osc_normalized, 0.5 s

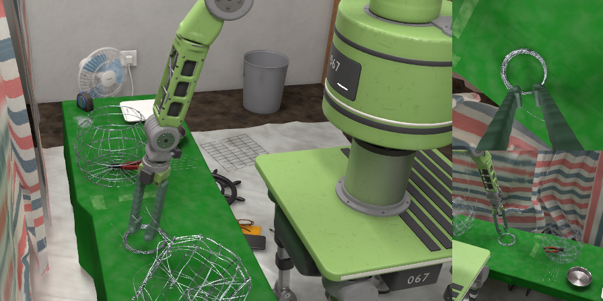R 629 -167 73, 14 -8 -99, -72 68 -16, 25. Camera 853 1121 1111, -28 -81 -51, -95 29 6

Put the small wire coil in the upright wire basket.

[0.142, 0.088, -0.001, -0.102, 0.000, 0.537, 0.64]
